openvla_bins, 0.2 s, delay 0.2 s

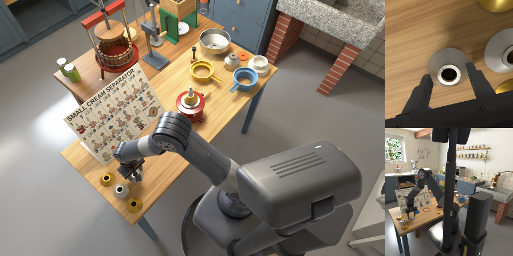R -262 208 1182, -2 51 86, -66 64 -39, 54. Base. Camera 1155, 1 -51 -86

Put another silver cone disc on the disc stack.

128 128 128 128 128 128 52 128 128 128
